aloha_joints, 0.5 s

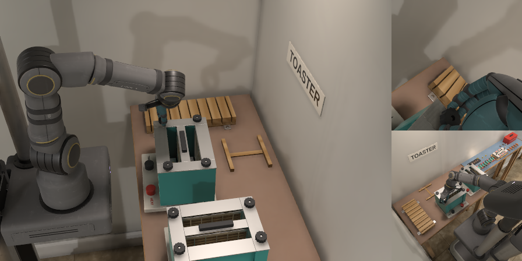R joints -65 -8 -58 120 32 66 -100, 348 124 168, -1 -1 -100, -6 100 -1, 18, tips 13 24 104, 18 55 105, 4 54 105. Torso joints 530. Base. Camera 271 -900 1009, 13 75 -65, 99 -16 0
[-1.142, -0.146, -1.017, 2.095, 0.563, 1.149, -1.741, 0.22, 0.013, 0.024, 0.104, 0.018, 0.055, 0.105, 0.004, 0.054, 0.105, 0.530, 0.000, 0.000, 0.000]

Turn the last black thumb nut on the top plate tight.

[-0.333, -0.492, 0.029, 2.456, 0.016, 0.532, 0.007, 0.04, 0.015, 0.040, 0.099, 0.017, 0.041, 0.101, 0.003, 0.050, 0.103, 0.530, 0.000, 0.000, 0.000]
